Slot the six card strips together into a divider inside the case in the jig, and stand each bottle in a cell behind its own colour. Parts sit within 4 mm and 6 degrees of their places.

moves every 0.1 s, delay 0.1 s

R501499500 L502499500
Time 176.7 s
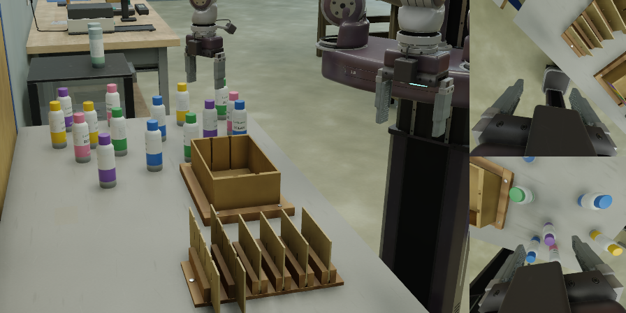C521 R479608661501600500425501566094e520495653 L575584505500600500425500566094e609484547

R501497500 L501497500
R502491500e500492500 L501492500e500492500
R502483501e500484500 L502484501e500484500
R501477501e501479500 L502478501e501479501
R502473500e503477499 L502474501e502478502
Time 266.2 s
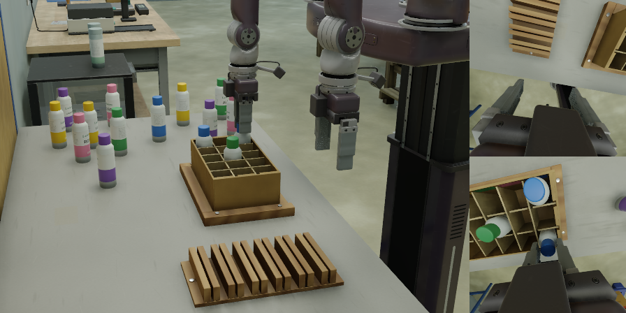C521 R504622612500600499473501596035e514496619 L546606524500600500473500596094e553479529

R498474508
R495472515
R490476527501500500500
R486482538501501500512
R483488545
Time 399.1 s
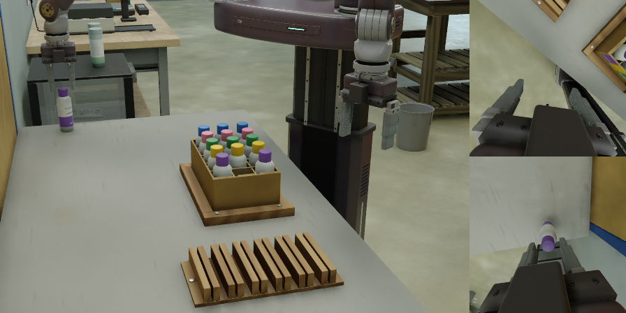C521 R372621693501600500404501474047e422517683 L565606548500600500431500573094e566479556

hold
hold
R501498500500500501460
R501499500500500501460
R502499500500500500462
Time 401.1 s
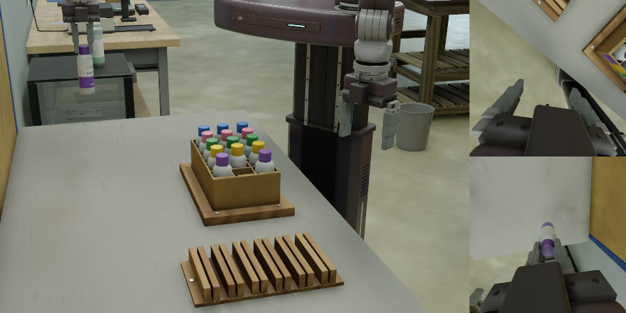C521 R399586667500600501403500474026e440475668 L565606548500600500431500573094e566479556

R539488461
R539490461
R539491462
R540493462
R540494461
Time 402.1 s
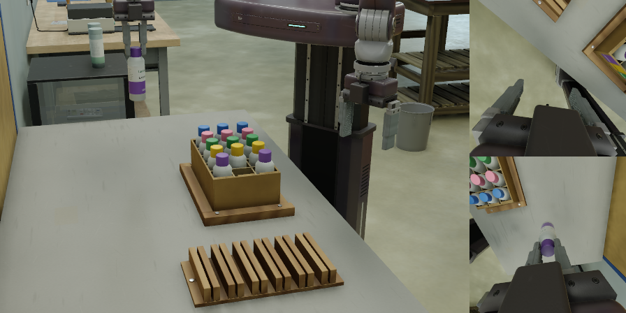C521 R441579626500600501403500474026e466460646 L566606548500600500431500573094e566479556

R540499461
R540499461
R540499461
R540499461
R540499461
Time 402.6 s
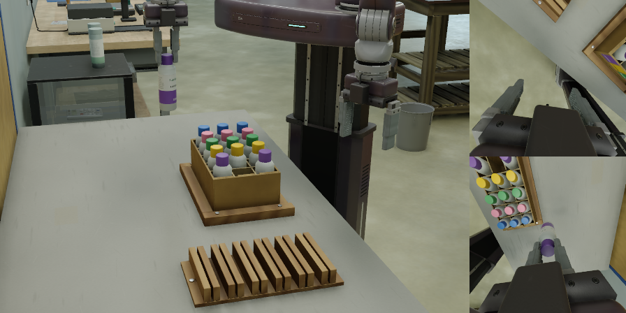C521 R462579605499600501403500474026e478460635 L566606548500600500431500573094e566479556

R540499462
R540499462
R540499461
R540499462
R539499462
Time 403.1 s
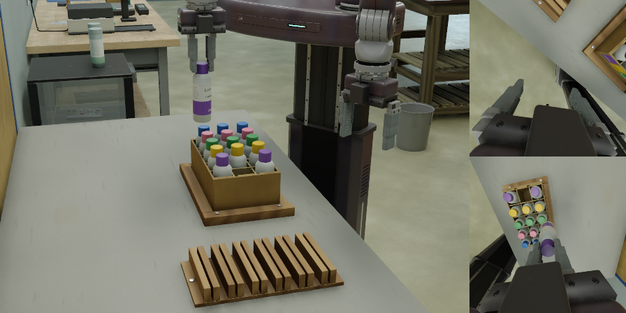C521 R483579584499600501403499474026e489463624 L566606548500600500431500573094e566479556

R539500462
R537506465
R532513470
R522524479
R512532489
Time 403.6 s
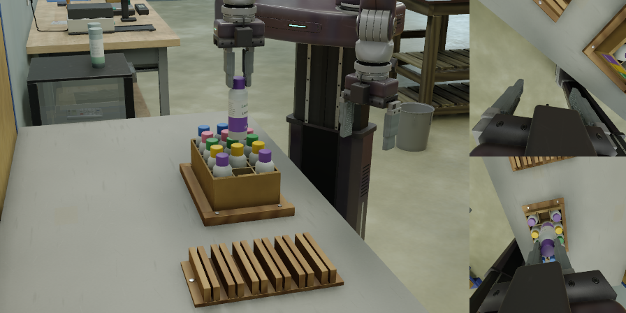C521 R502583565499600501403499474026e499472611 L566606548500600500431500573094e566479556

R505531496499500499500
R501525500
R500514502
hold
hold
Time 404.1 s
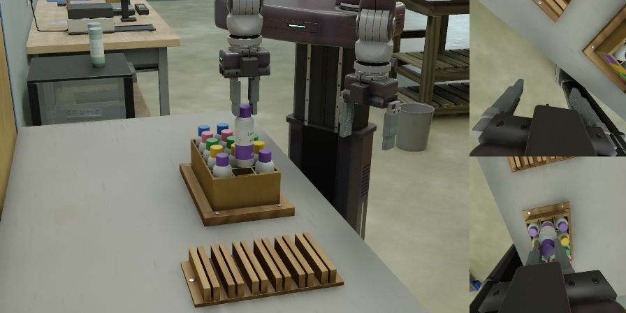C521 R504596563500600501403500474026e501482604 L566606548500600500431500573094e566479556

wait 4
R499499502
hold
R499499502
hold
hold
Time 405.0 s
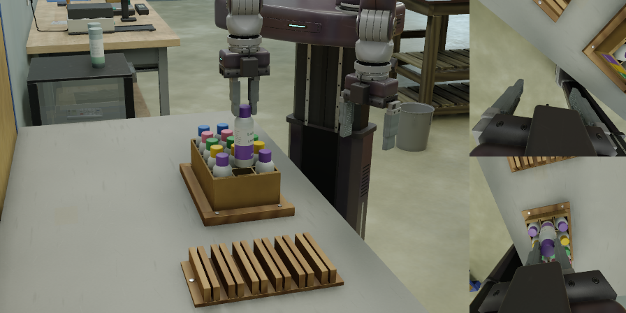C521 R504596563500600500403500474026e501482604 L566606548500600500431500573094e566479556

R499506503
R498513504
R498515503
R499515502
R500521502
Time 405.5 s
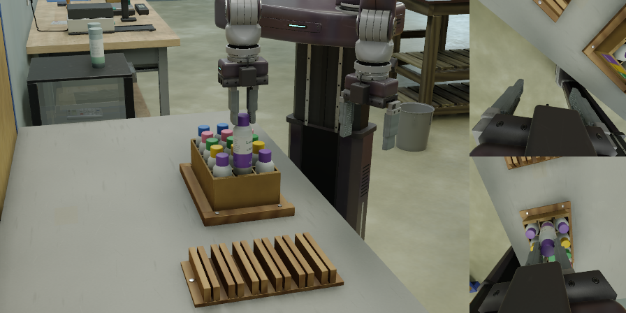C521 R503602564500600501403500474026e501486602 L566606548500600500431500573094e566479556

R501528502
R500532501
R500532501
R500525501
R500516501
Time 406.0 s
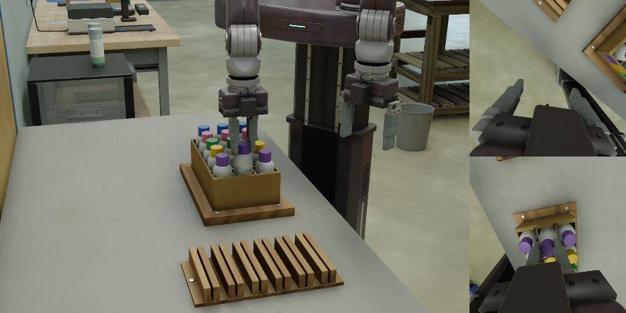C521 R504619564500600501403500474026e501498597 L566606548500600500431500573094e566479556

R500509502
R500504502
R500501502
hold
R500500501500500499500
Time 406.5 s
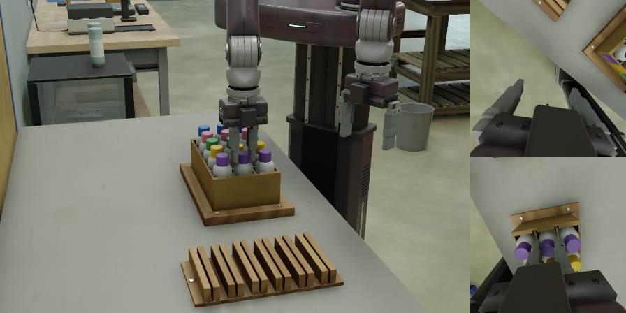C521 R504622564500600501403500474026e501503596 L566606548500600500431500573094e566479556

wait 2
R500499501
hold
R500499501500500500500
hold
R500499502500500500510
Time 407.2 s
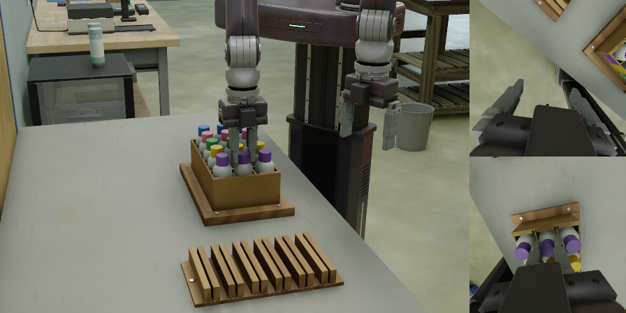C521 R504622564500600501403501474026e501503595 L566606548500600500431500573094e566479556

R500499502499500500508
hold
R500499501500500500500
hold
R500490501
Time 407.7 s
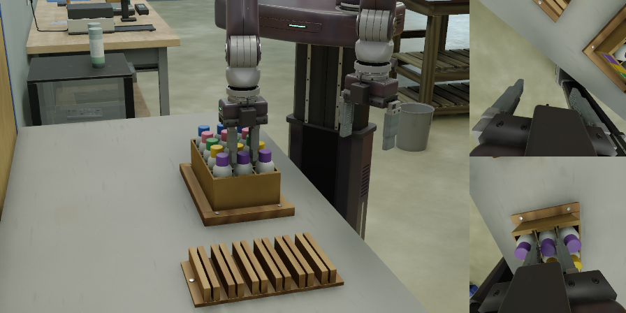C521 R504622564500600501403501474034e501503595 L566606548500600500431500573094e566479556

R499478502
R495466506499500500500
R488458511499500500540
R478459517500500500540
R468466524500500500540
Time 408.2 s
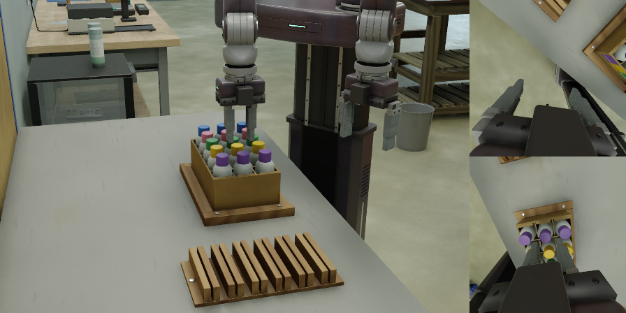C521 R501609566500600500403500474037e499490600 L566606548500600500431500573094e566479556

R460475528500500501526
R456483531
R455490533
R455494534
R454497534
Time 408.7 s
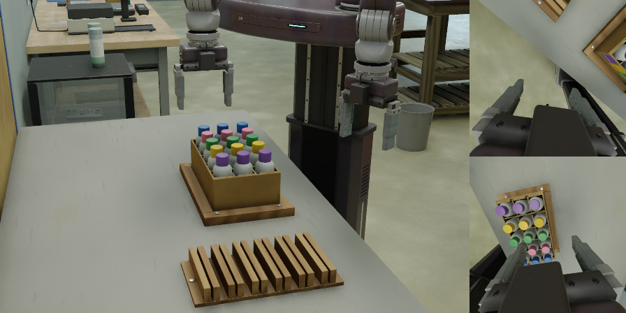C521 R480597580500600499403500474094e486477611 L566606548500600500431500573094e566479556

R454499533
R455501533
R456503533
R464504527
R475505519
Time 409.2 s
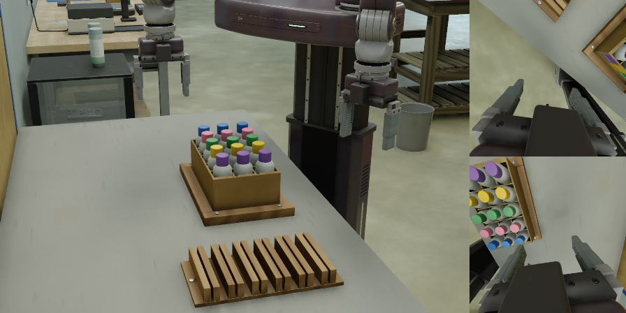C521 R456596597501600499403501474094e469475621 L566606548500600500431500573094e566479556

R487504510
R495502504
hold
hold
hold
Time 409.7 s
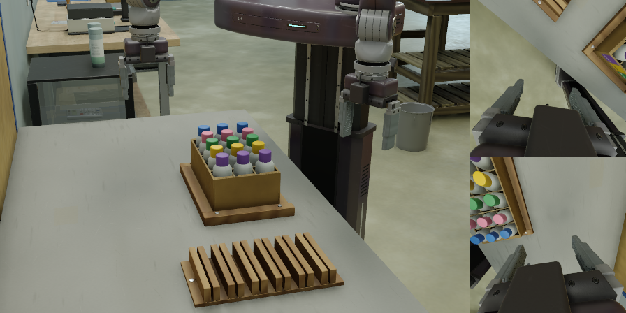C521 R449598601500600499403500474094e464476623 L566606548500600500431500573094e566479556

hold
hold
hold
hold
hold
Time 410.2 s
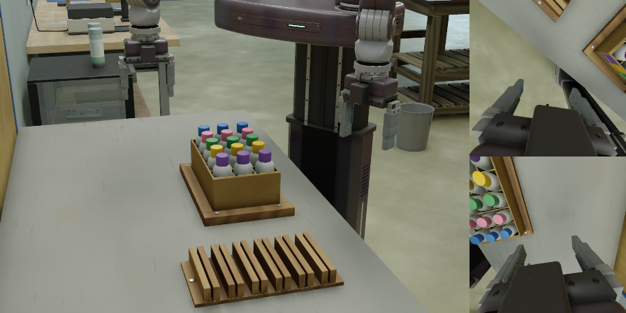C521 R449598601500600499403500474094e464476623 L566606548500600500431500573094e566479556

hold
hold
hold
hold
hold
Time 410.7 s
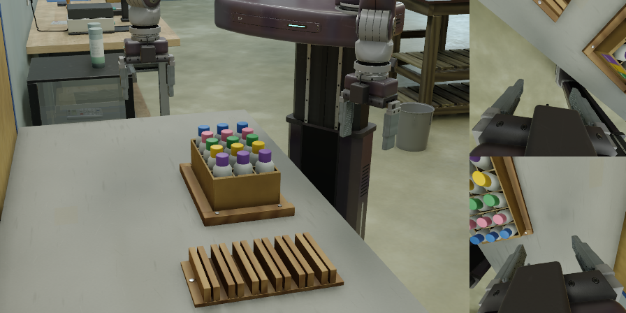C521 R449598601500600499403500474094e464476623 L566606548500600500431500573094e566479556

done
